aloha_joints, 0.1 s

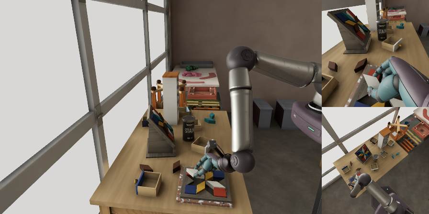R joints -2 75 32 99 72 -81 36, 553 57 54, 67 -10 -74, -13 -99 2, 16, tips 16 24 124, 15 66 126, 7 45 63, -10 43 56, -22 42 51. Torso joints 807. Base. Camera 636 830 628, 6 -93 -35, -100 -5 -4
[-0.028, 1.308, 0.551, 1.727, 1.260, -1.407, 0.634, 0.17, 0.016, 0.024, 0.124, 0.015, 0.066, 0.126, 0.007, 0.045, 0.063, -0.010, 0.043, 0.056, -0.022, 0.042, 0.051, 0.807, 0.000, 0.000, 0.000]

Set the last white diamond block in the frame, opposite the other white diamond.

[-0.037, 1.333, 0.543, 1.715, 1.255, -1.403, 0.636, 0.01, 0.016, 0.036, 0.121, 0.017, 0.054, 0.123, 0.007, 0.045, 0.063, -0.011, 0.043, 0.056, -0.022, 0.042, 0.051, 0.807, 0.000, 0.000, 0.000]
